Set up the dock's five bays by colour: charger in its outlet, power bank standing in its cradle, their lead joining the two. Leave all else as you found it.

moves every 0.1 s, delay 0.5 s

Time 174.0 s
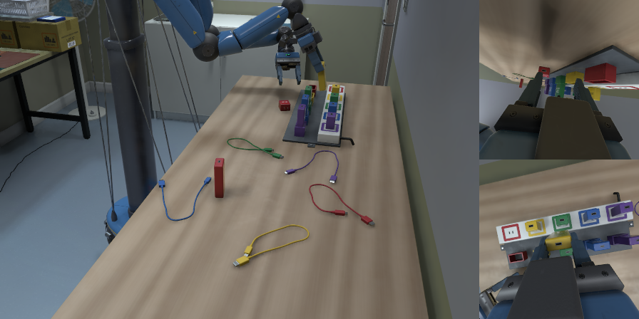C529 R574619635546588486475497403045e474596628 L552645676507565424600500509063e468609721

R496504506501500502500
hold
hold
hold
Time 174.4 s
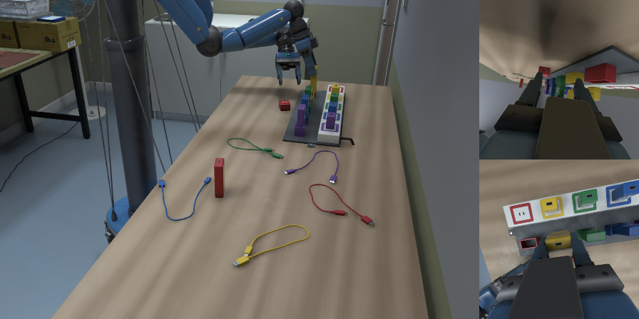C529 R570627650535593491477499403045e476594633 L552645676507565424600500509063e468609721

R500500499
R501502499
R500503500
R500504500
R500505500500499500500
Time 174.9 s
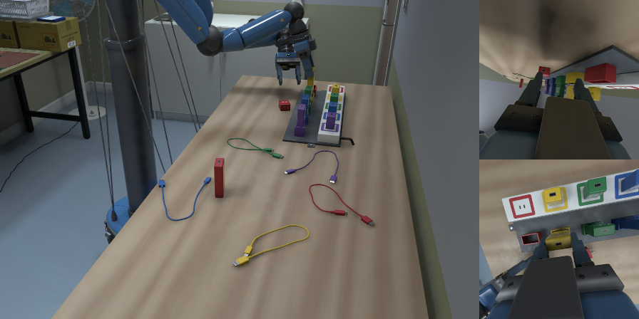C529 R569629652533594492477500403045e476594633 L552645676507565424600500509063e468609721

R500505500
R499504500
R499503500
R500502500
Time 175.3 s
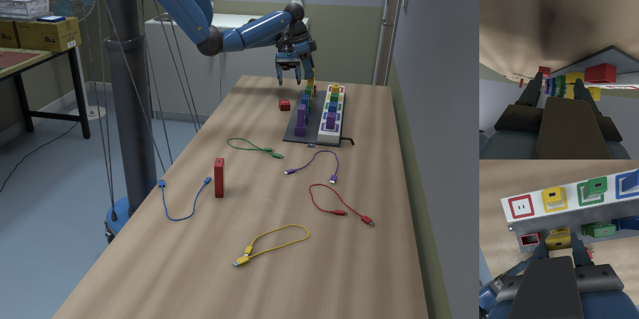C529 R569630652533594492477500403045e476594633 L552645676507565424600500509063e468609721

hold
hold
hold
hold
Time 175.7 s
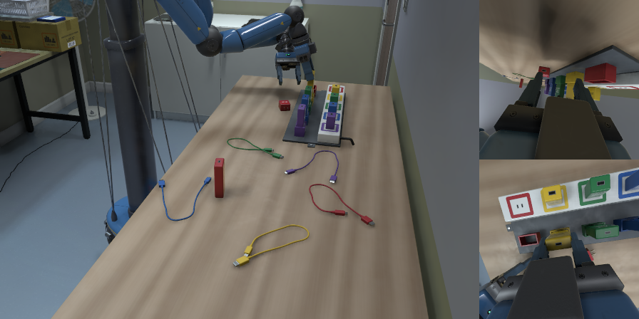C529 R569632652533594492478500403045e475594633 L552645676507565424600500509063e468609721

hold
R499499500
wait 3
R500504500
R500509500
R499513499
R499514500
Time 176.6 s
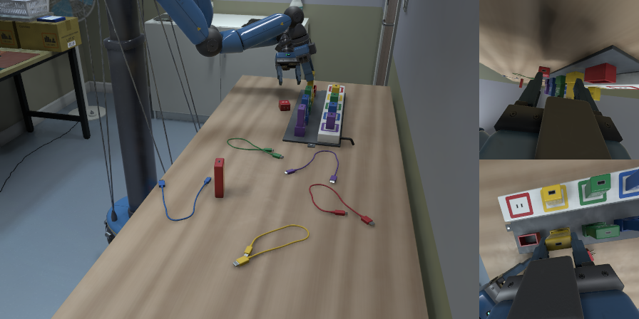C529 R569632652533594492478500403045e475594633 L552645676507565424600500509063e468609721

R499511500
R500505500
hold
R500500500
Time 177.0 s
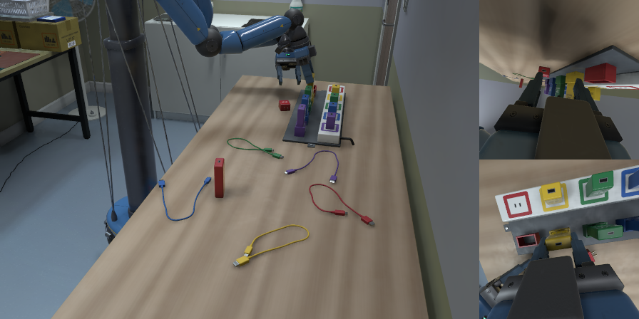C529 R569636652533594492478500403045e474595632 L552645676507565424600500509063e468609721

hold
hold
R500500500500500500518
hold
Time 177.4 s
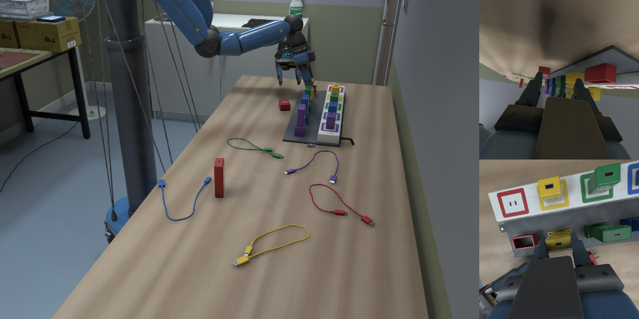C529 R569639652533594492478500403045e474595632 L552645676507565424600500509063e468609721

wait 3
R500500500
R500498500 L499499498500500500491
R499493500 L498499494
R499486500 L496499486
R499478499 L495498477
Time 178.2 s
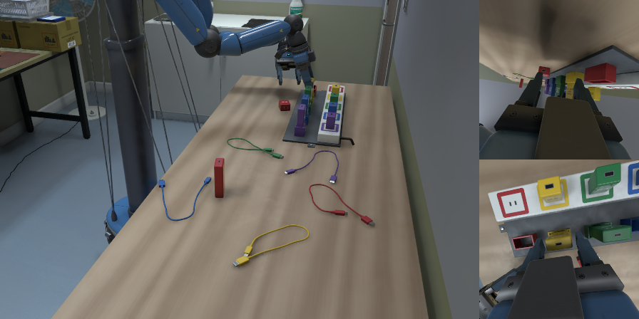C529 R569639652533594492478500403063e474595632 L552645676507565424600500509063e468609721

R499471495500501501500 L493497470
R499467489 L491496465
R497468480501501502500 L490497462499500500500
R495472469501501502500 L490498461
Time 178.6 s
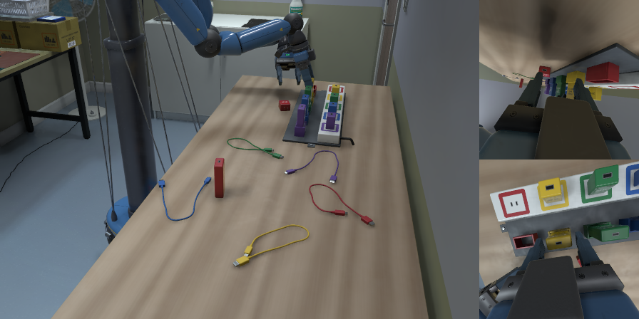C529 R569636652533594492478500403063e474595632 L551645673507565424600500509059e467609721

R492479460 L491500464
R489486455500500500500 L492501469
R487491455499499499500 L493503476
R487494460499499498500 L496503485500500500500
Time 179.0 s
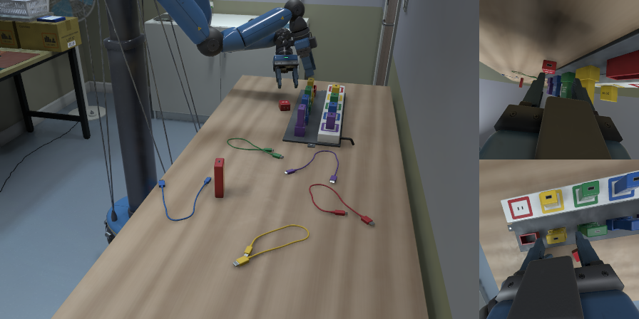C529 R568623647532594492477500403063e477594631 L548644657507564424600500509054e465609719

R489496470 L498502493
R493498480 L499501498
R496499489
R499499496500500499500
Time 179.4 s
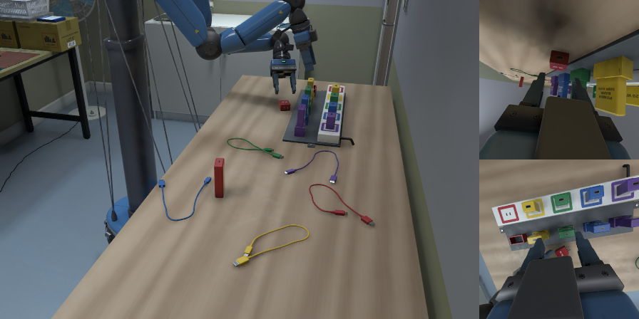C529 R564616628532594493477500403063e474596623 L544645643507564424600500509054e465609716

R500500500
hold
hold
L500505499
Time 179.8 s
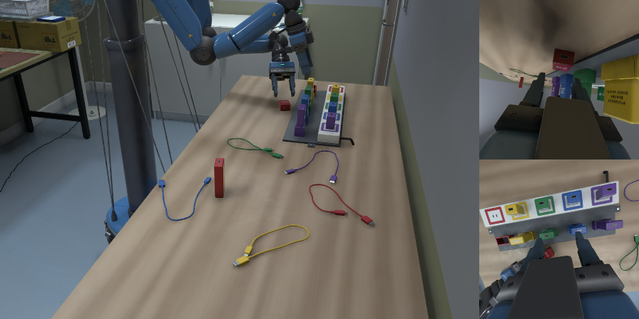C529 R560615618533594493477500403063e471598619 L544645641507564424600500509054e465609716

L501512499500499500500
L501518499
L501521499
L500517500
L500510500
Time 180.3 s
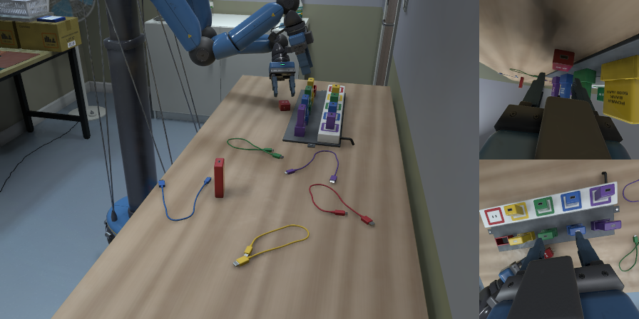C529 R560615618534594493477501403063e471599619 L544645642507564424600500509054e465609716

L500504500
hold
hold
L500500500500500500460
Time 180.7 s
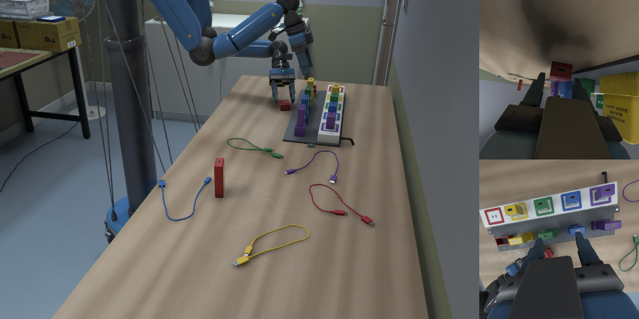C529 R560615618534594493477501403063e471599619 L544653641508564424599500510054e466609716

L500500500500500500460
L500500500500500500460
hold
L500499500500500500460
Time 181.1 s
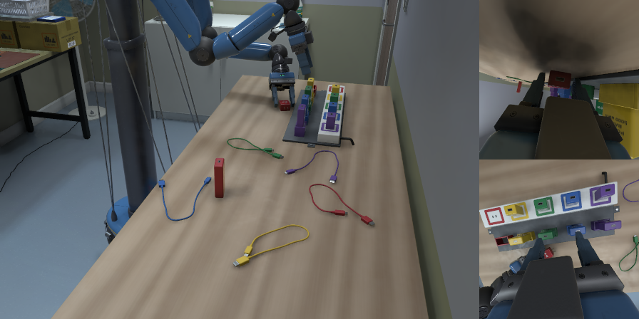C529 R560615618534594493477501403063e471599619 L544656641508564424599500510054e466609715

L500499500500500500462
hold
hold
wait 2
R497500495 L500497501
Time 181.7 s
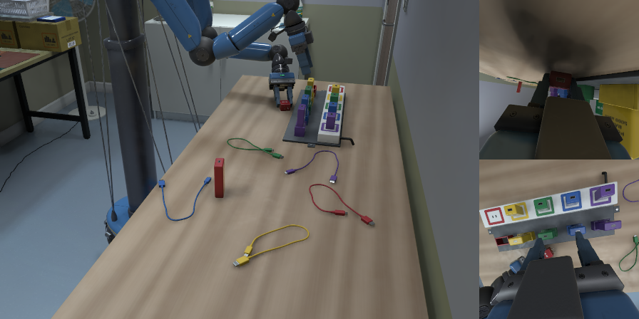C529 R560615618534594493477501403063e471599619 L544656641508564424599500510037e466609715

R494502489500499500500 L500494501501500499500
R489504481500498500500 L500491502502502498500
R485505472500498500500 L501489503503504496500
R482506464500498501500 L503488506506507493500
R479507460500497501500 L504487509508510491500
R478508459500497500500 L505489511509511490500
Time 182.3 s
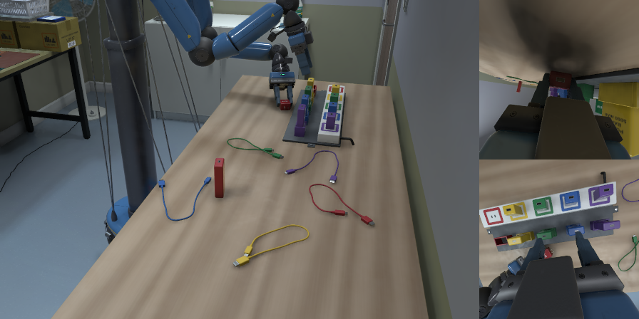C529 R559615616534594493478501402063e470599618 L545655641508565424599500510037e466609716

R478508459499497500500 L506491513509511490500
R478508459499497500500 L508491515509511490500
R478507459500498500500 L509491517510511490500
R478508459500498501500 L509492518510512490500
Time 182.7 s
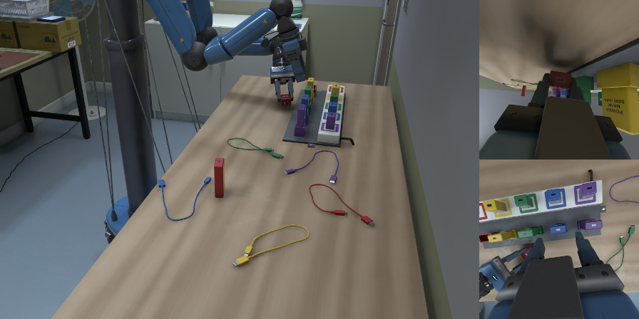C529 R551618601534594494482501402063e463602612 L546649644507570429599489499037e467609715

R478508460500497501500 L509493518509512490500
R478508460500497500500 L510493517509511489500
R478507459499498500500 L511492517510511489500
R477507459499498500500 L511492518510511489500
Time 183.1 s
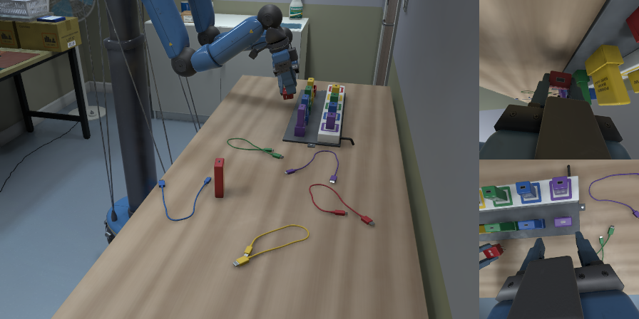C529 R543621585534594495486500401063e457605608 L548646650507577437596477483037e469609715

R477507460500498500500 L512493517510511490500
R480507464500498500500 L513493516510511490500
R484506470499498500500 L514493514510511489500
R488503478 L515493512509511489500
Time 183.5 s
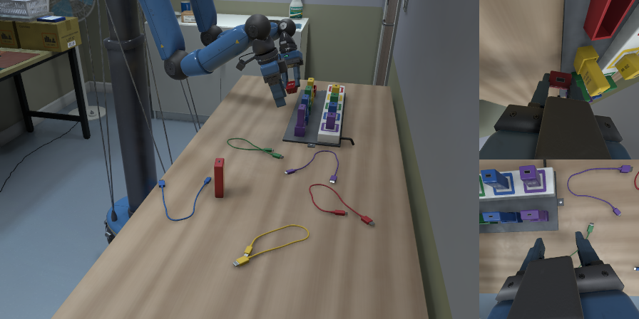C529 R532625564534594497490500400063e451606602 L553642659511585449584465459037e473608714

R492501487499499500500 L516493511509511490500
R497501494 L518494510509512490500
L519494507509512489500
L520495505509511489500
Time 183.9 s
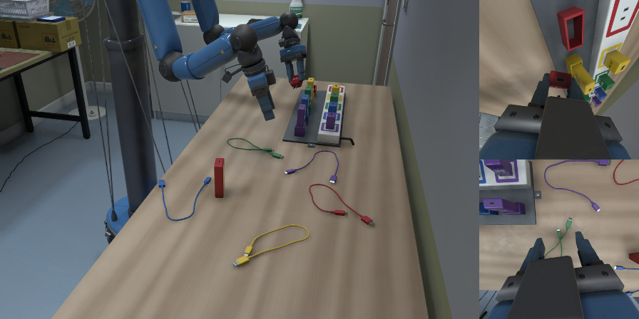C529 R523628548534594498494500400063e448606597 L559639666517590460570460440037e476607713

L521495503509511489500
L521495501509512489500
L521496500509512489500
L523495500509511489500
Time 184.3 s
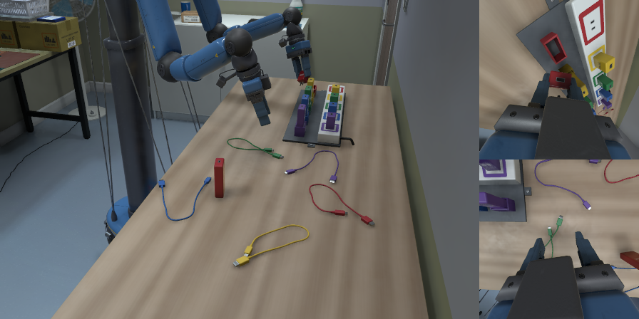C529 R521629544534594498495500400063e448605596 L567636670525592469551460424037e479606712

L523497500509511490500
L522497499509512489500
L521498498509512489500
R499499500 L520500498510511489500
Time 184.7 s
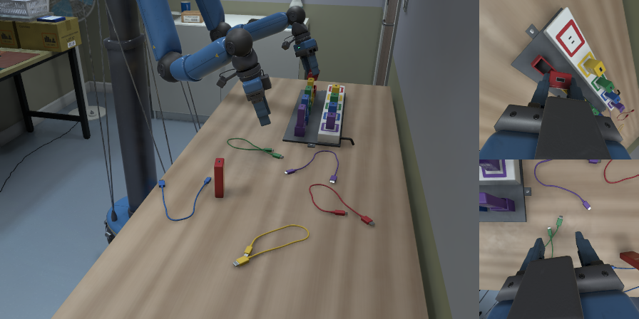C529 R521629544534594498495499400063e448605596 L575635671534591476532464412037e482604711

L519500498510511489500
L517502499509511490500
L515503499509511490500
L513504499508510491500
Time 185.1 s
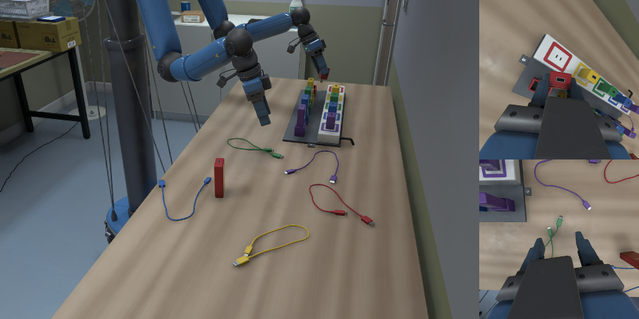C529 R521629544534594498495499400063e448605596 L585634671545587481510474404037e486603709

L510504499507509492500
L506503499505506494500
L503502499503504496500
L501501500
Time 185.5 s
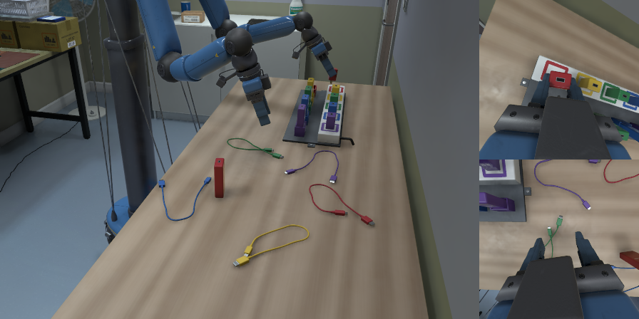C529 R521628544534594498495499400063e448605596 L594634670555582485490489401037e488601707

hold
hold
L499503501
L499506501
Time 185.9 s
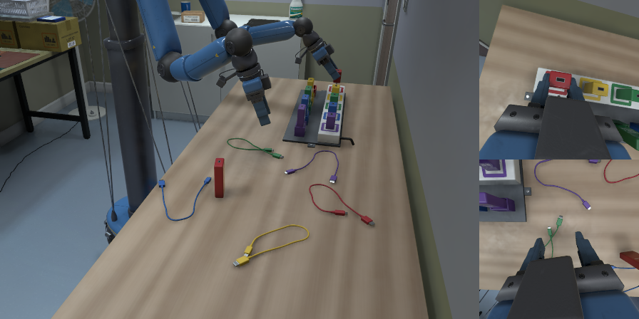C529 R521628544534594498495499400063e448605596 L598636669562577486477500403037e487602707

L499507501
L500508500499500500500
L500507500
L500506500
L500507500
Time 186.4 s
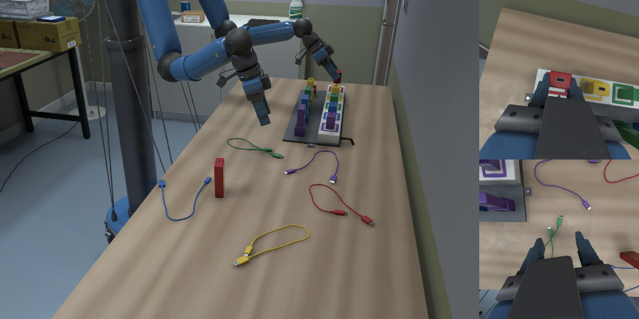C529 R521628544534594498495499400063e448605596 L598637669563577486477501403037e487602707

L500508500
L500510500500500501500
L501512500501500502500
L501514500
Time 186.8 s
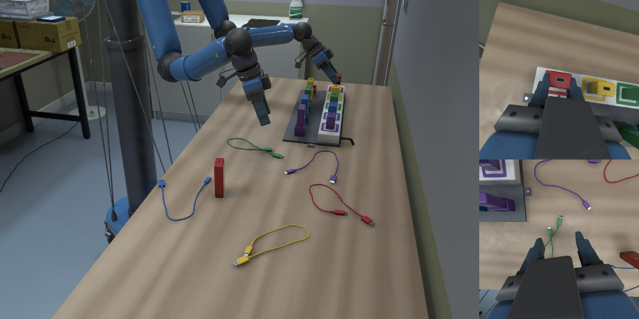C529 R521628544534594498495499400063e448605596 L598640669563577485477500403037e487602707

L502515500501500502500
R502501500 L502517500501501503500
L503520500
L503521500501500503500
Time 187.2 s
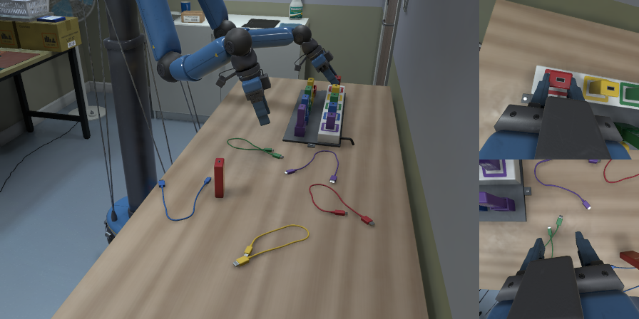C529 R521628544534594498495499400063e448605596 L598643669563576485477500403037e487602707

hold
L503522500
hold
hold
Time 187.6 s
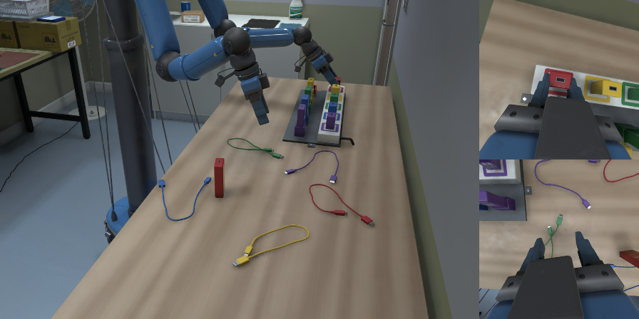C529 R520628545535594498495499400063e448605596 L598644669562577485477500403037e488601707

L503519500
L502515500
L501510500501500502500
L500504500500500501500
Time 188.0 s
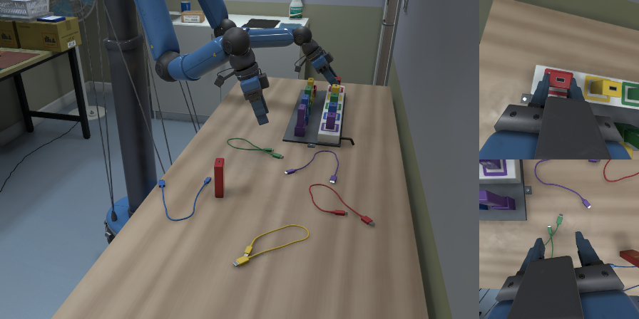C529 R520628545535594498495499400063e448605596 L598644669562577485477500403037e488601707

L500501500
L500498500500500500500
hold
hold
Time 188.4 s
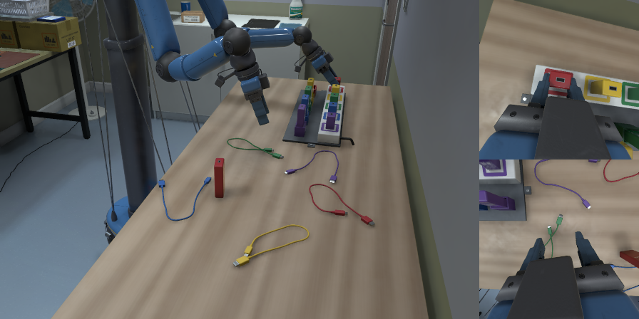C529 R520628544535594498495499400063e448605596 L598644669562577485477500403037e488602707

hold
hold
L499499500
L499500500500500500518
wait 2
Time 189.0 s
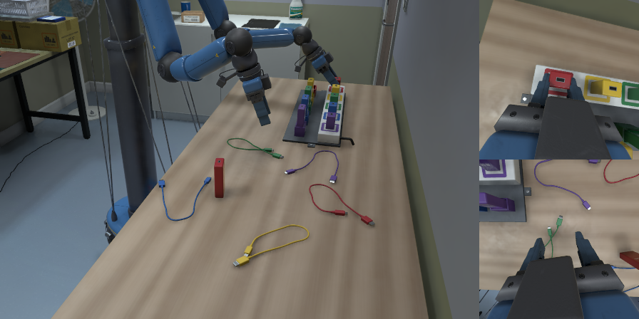C529 R521628544534594498495499400063e448605596 L598644669562577485477500403037e487602707

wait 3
R499500499500500500509
R497500496 L500496501
R494499490 L499491501
R489498481 L498484501
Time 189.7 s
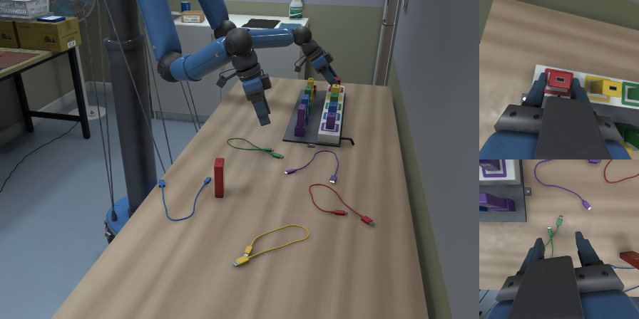C529 R521628544534594498495499400063e448605596 L598644669562577485477500403055e487602707

R484498473 L497478502
R479497467 L495473508
R477496462 L493471516500500501500
R476497461 L492474526
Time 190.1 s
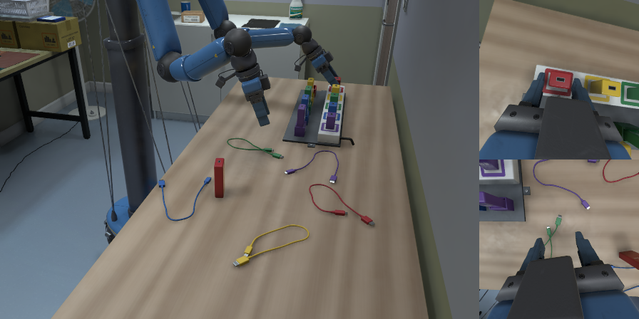C529 R520628543534594498495499400063e448605596 L598643670562577485477500403055e487602708

R476496461 L491479534501500502500
R476497461 L490483540501500503500
R475498461 L491486543
R475499461 L490489544500500502500
